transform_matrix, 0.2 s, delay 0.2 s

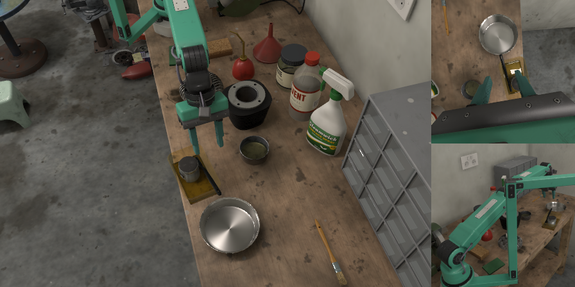R 497 -539 1065, 24 -26 -94, -60 -80 7, 50. Camera 834 -989 1841, -34 48 -81, 86 51 -5
matrix: 0.765 -0.599 0.237 0.497 -0.545 -0.798 -0.257 -0.539 0.344 0.068 -0.937 1.065; gripper: 0.050

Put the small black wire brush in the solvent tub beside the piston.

done
